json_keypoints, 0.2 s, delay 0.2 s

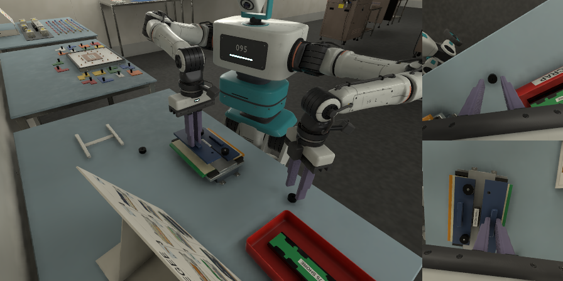R 467 56 945, 0 0 -100, 98 -22 0, 13. L 406 379 899, 1 0 -100, 55 83 0, 40. Base. Camera 915 506 1404, -62 -52 -59, -65 76 0
{"right": {"points": [467.3, 55.9, 1065.2, 451.1, 59.7, 945.2, 483.8, 52.4, 945.2]}, "left": {"points": [405.5, 379.5, 1019.5, 422.7, 404.2, 899.5, 389.5, 354.2, 899.4]}, "base": [0.0, 0.0, 0.000]}

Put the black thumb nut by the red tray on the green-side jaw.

{"right": {"points": [467.1, 54.9, 1063.1, 457.2, 57.2, 943.1, 477.1, 52.7, 943.1]}, "left": {"points": [406.1, 378.5, 1004.7, 423.4, 403.3, 884.8, 390.0, 353.4, 884.6]}, "base": [0.1, 0.0, 0.000]}
